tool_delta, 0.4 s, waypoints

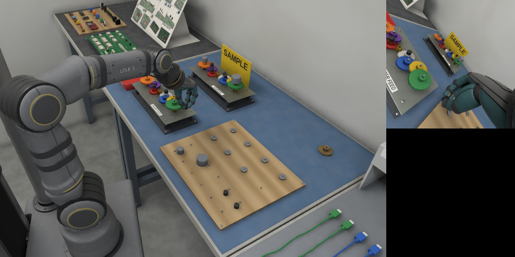R -16 561 789, 0 100 -1, 73 1 68, 5, tips 13 31 104, 20 49 105, 5 49 105. Base. Camera 669, 1 64 77, 100 -1 0

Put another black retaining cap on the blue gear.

R610521503499501501495t501509498i499496499m500497499 B500500500
